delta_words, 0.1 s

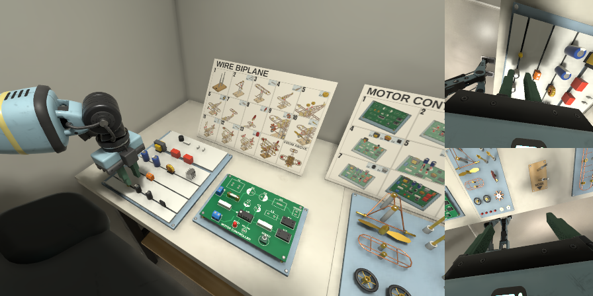R 490 165 -18, 0 100 0, 85 0 -52, 110. L -255 435 373, 0 100 0, 51 -1 86, 22. Base. Head 31 41. Camera 489, 0 66 75, 100 0 0

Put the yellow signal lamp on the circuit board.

R right 0 L left 24 down 10 away 11 tipaway 0
